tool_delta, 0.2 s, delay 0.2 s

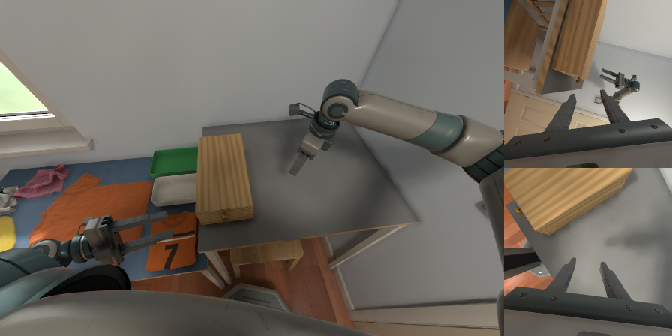R 155 494 398, -14 99 9, 53 0 85, 59. L -247 527 203, 92 15 36, -1 -91 41, 60. Base. Head 10 52. Camera 677, 0 79 61, 100 0 0

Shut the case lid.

done
